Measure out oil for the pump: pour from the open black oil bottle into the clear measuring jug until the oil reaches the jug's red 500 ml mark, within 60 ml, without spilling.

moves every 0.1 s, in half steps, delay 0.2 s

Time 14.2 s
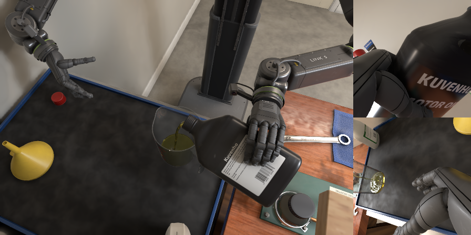C561 R436626354597526501485560422081t513490603i518589604m503590605r489590602l476588586e426584441 L531607291475551418522586546050t513499605i518436605m503436605r489436602l477435591e619601363

L501496504498500500500
hold
hold
L504494503
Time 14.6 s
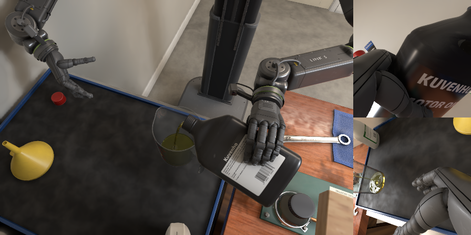C561 R436626354597526501485560422081t513490603i518589604m503590605r489590602l476588586e426584441 L531607291475550417522586546050t513499605i518436605m503436605r489436602l477435591e619601363

hold
hold
hold
hold
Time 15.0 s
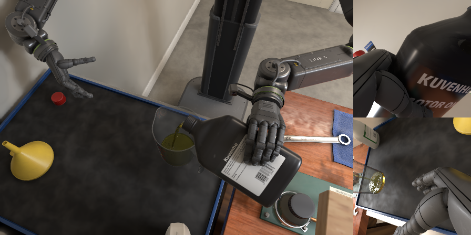C561 R436626354597526501485560422081t513490603i518589604m503590605r489590602l476588586e426584441 L531607291475550417522586546050t513499605i518436605m503436605r489436602l477435591e619601363

hold
L501494504498500500500
L501494504498500498500
L501494504496500497500
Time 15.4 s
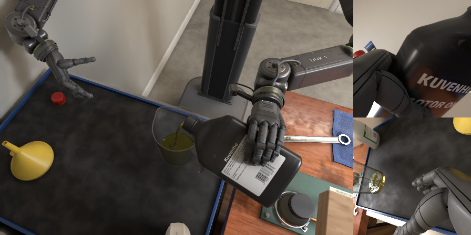C561 R436626354597526501485560422081t513490603i518589604m503590605r489590602l476588586e426584441 L531607291475550417522586546050t513499605i518436605m503436605r489436602l477435591e619601363

L503494505496500497500
L503494505496500497500
hold
L501492504496500497500
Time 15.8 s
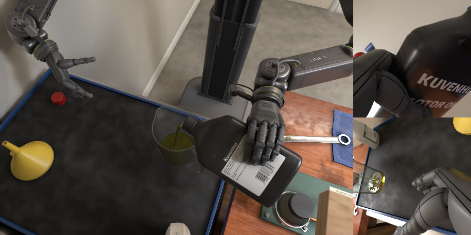C561 R436626354597526501485560422081t513490603i518589604m503590605r489590602l476588586e426584441 L531607291476549416524586544050t513499605i518436605m503436605r489435602l477435591e619601363

hold
L501492504496500497500
hold
L501494504496500497500
